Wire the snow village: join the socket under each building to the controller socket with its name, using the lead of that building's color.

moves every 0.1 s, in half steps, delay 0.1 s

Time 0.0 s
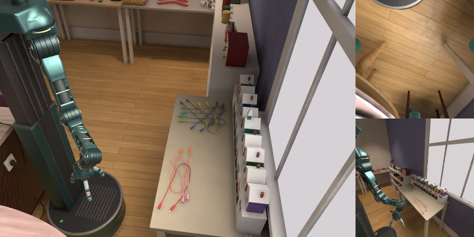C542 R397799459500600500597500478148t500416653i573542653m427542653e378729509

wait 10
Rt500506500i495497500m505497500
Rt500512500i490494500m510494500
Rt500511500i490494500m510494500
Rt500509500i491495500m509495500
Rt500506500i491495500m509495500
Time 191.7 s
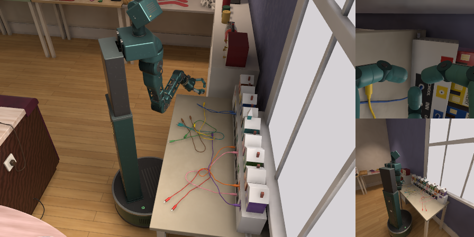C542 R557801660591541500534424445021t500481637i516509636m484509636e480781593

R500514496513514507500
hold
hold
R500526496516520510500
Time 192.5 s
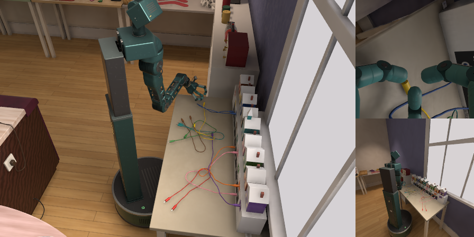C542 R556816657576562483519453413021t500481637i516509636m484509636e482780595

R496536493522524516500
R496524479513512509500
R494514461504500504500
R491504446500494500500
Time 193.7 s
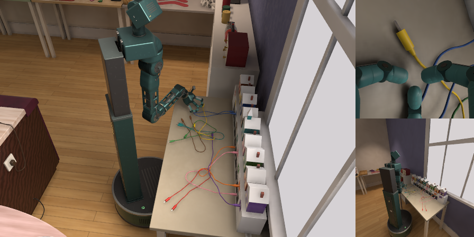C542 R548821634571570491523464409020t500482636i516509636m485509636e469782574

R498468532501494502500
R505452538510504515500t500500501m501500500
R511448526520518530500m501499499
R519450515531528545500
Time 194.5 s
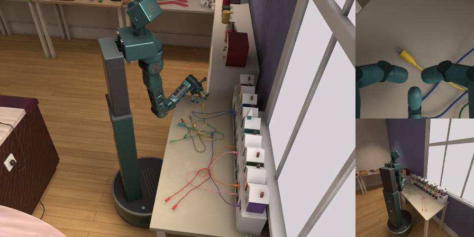C542 R551807641537593507509504400021t500482637i516509636m483510637e481782584

R522496495557524538500
R517508494554520531500
R512516492549514522500
R509520491541510515500
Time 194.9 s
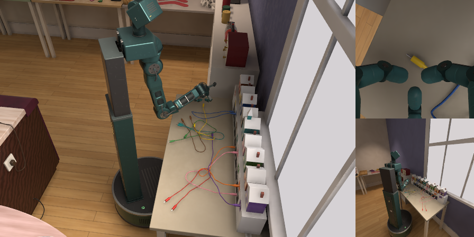C542 R555807641515590542486544411021t500482637i516509636m483510637e484782581

R504522491532508511500
R502516495518506504500
hold
hold
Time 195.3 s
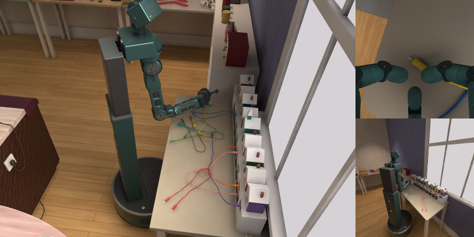C542 R556810640513583555480556420021t500482637i516509636m483510637e481782579

hold
R500510504500494500500
R501520511500490500500
R502532513500488500500
R502538513500490500500
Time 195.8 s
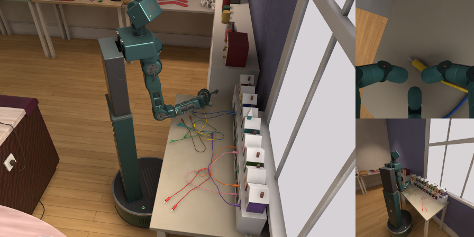C542 R556812641511583555484556419021t500482637i516509636m483510637e483782580

R502542508500494500500
R501536506
R501528502
R500518500
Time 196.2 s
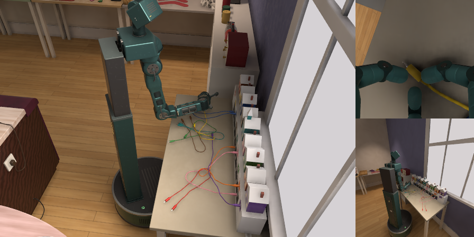C542 R556820643509583555487556418021t500482637i516509636m483510637e484782580

hold
R500504500
hold
hold
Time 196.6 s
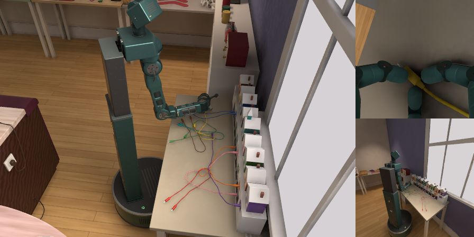C542 R556822643509583555487556418020t500482637i516509636m484509636e484782580

R497502499t500503500i498499500m502499500
R496504500500504500500t500505500i496498500m504498500
R497506499m504498500
R498506501t500505499i496498500m504498500
Rt500505499i496498500m504498500
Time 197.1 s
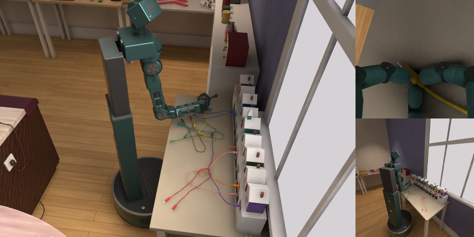C542 R555822643510583555485556418013t500486637i513507636m487508636e483782580

Rt500502500i496498500m504498500
Rt500499500i499500500m501500500
Rt500501499i496498496m503498497
R500498500i496498496m504498496
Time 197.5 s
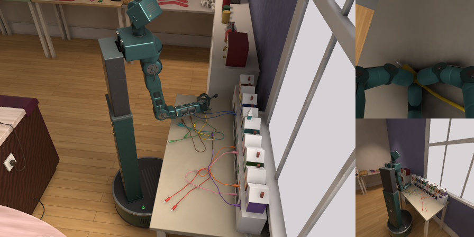C542 R555822643510583555485556419008t500488636i511506637m489506637e483782580

R500488500t500503499i496497497
R500476500t500503499i495497497m505497497
R498468501i495497497m505497497
R500476500t500503498i494496496m506496496
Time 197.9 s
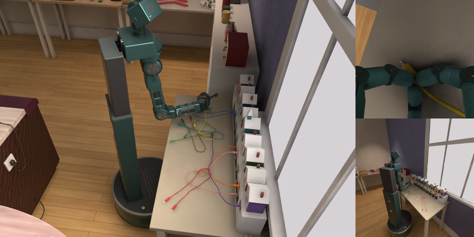C542 R555820643510583555485556418006t500490635i510506636m490506636e483782580

Rt500504498i493496495m507496495
Ri492495494m508496495
Rt500503499i492495494m508495494
R498498505500498500500t500503499i491495493m509495493
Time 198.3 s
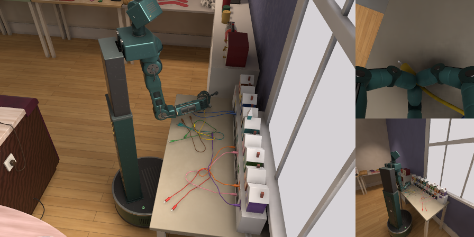C542 R555817643510583555485556418002t500493633i509505636m490506636e483782580

R492492524504492500500i490494493m510494493
R486486547506486499500t500504498i489494492m511494492
R483482569509484500500i488493491
R480482580511482499500t500505497i488493490m512493490
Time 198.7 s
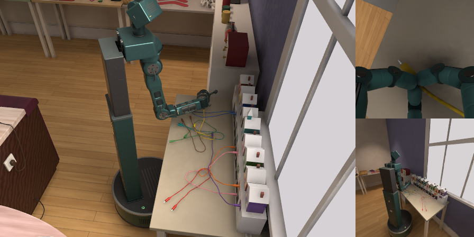C542 R554816647507582557490558419002t500494633i509505637m490506636e485782581

R473486585511484499500t500505497i487492489m513492490
R469490585511488499500
R467494586511490499500t500505497
R469494585509492500500
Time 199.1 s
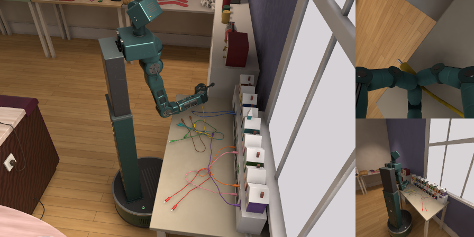C542 R548813667501577564499564423001t500494633i509505637m491505637e489780586

R472494586507496501500
R474494587507500501500
R477496588506500499500
R480496584504500500500
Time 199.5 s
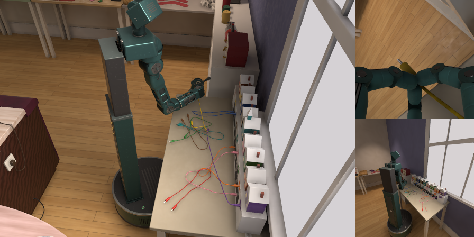C542 R542812685499574568501568426001t500494633i509505637m491505637e491779593

R483496578504500500500
R487496567
R491496554
R493498539
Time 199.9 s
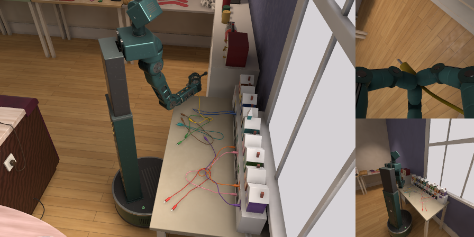C542 R539811699499572569501569428001t500494633i509505637m491505637e493777599

R496498522
hold
hold
hold
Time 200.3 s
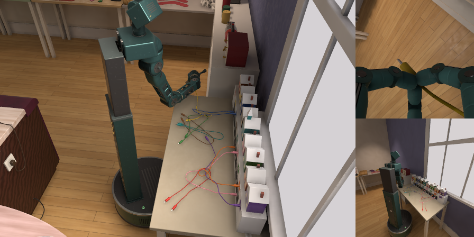C542 R538810704499572569501569428001t500494633i509505637m491505637e495775602

hold
R510500493495498478500
R521498487490498454500
R527492482486496437500
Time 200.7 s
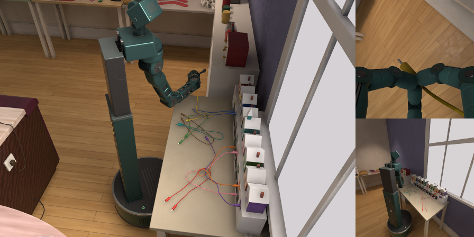C542 R540811703509574567512566426001t500494633i509505637m491505637e493776601

R529486478484496432500
R530480476482494428500
R530474476481492427500
R527466478478490426500
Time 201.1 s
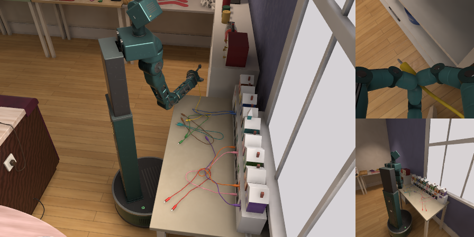C542 R546807699539570560539547421001t500494633i509505637m491505637e490778599

R525460478478490426500
R520456481477488428500
R517454480476488429500
R512450483474488430500
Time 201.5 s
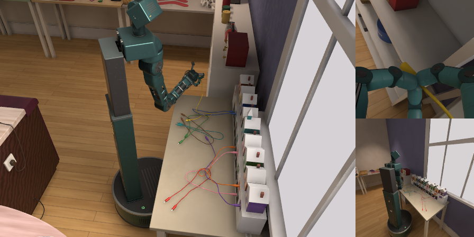C542 R552797694569548555561502421001t500494633i509505637m491505637e485780595

R508448485474486430500
R504448485471484429500
R500448487469484430500
R495448489469484433500
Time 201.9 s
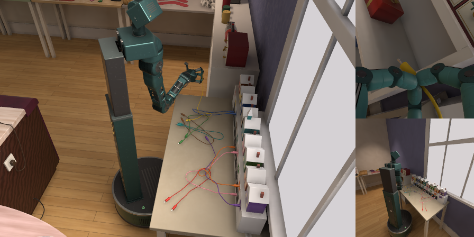C542 R554786691580521556559456432001t500494633i509505637m491505637e482781593

R492452493467484434500
R488454495465484435500
R488458495463482436500
R486466494460482437500
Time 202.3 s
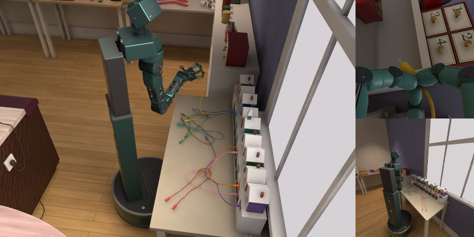C542 R552777689579501562540423451001t500494633i509505637m491505637e481781591

R484472495458482438500
R484476495459482440500
R486482494457480441500
R487492493453480443500
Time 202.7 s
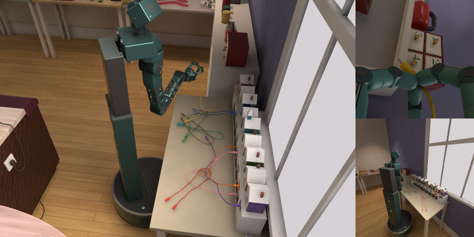C542 R548771689567489574505402480001t500494633i509505637m491505637e479781589

R489498492452482444500
R493506490448482446500
R497512486447482448500
R502518481445482449500
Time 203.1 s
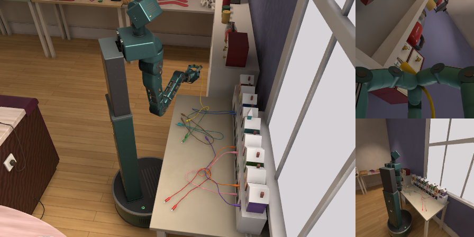C542 R546771687552494585467407513001t500494633i509505637m491505637e478782588

R508524476444484450500
R514528470443484453500
R519532466440484456500
R527536460438486457500
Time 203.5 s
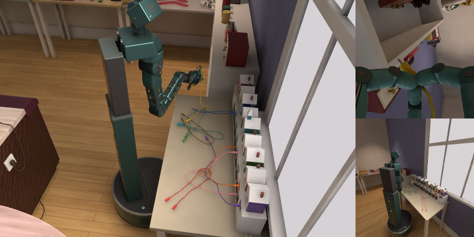C542 R548776682542513590436434539001t500494633i509505637m491505637e478782586

R534538452436486458500
R539540444434488462500
R545538437433490464500
R553536431431492465500
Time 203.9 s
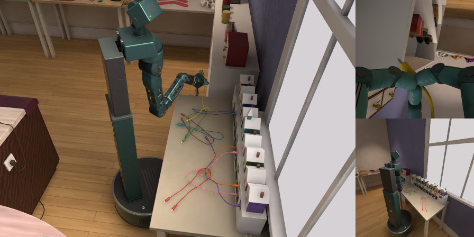C542 R555785671541541581418477553001t500494633i509505637m491505637e478782586

R554532430436492470500
R535520453457496481500
R512508480
R501502497496500497500
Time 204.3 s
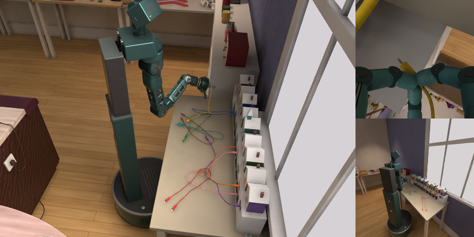C542 R564791659547561564415512551001t500494633i509505637m491505637e480782586

hold
hold
hold
R525508465472498489500
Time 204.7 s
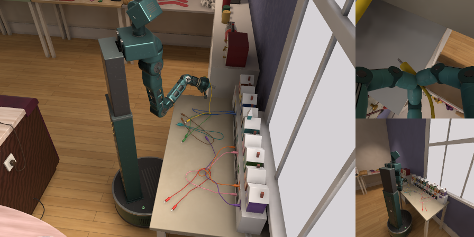C542 R564791659547561564415512551001t500494633i509505637m491505637e480782586

R552516429445498480500
R566516409432498476500
R565510407433498478500
R562504406435500481500
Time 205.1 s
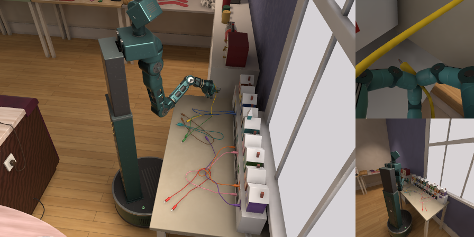C542 R574794645555573541417540540001t500494633i509505637m491505637e482782586

R560500410438504484500
R553494418444504486500
R546490427452504488500
R537490439460504491500
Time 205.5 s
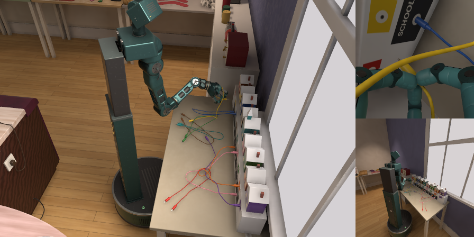C542 R586794626563577508423561520001t500494633i509505637m491505637e485781587

R529490454468504494500
R516494474480502496500
R506496490
hold
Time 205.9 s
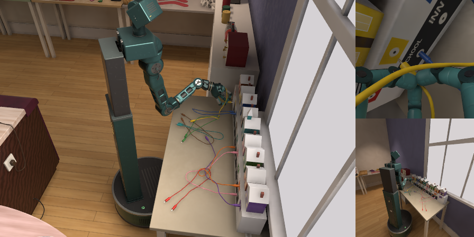C542 R591792617566575492426567509001t500494633i509505637m491505637e488780588

hold
R507500496
R514500493501500502500
R517502494
R513504498501500502500
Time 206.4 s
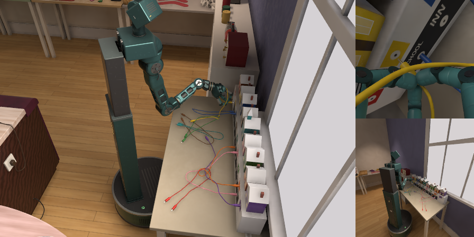C542 R592792616566575492426566509001t500494633i509505637m491505637e489780588

R510504502
R508502503
R507500501
R506500499
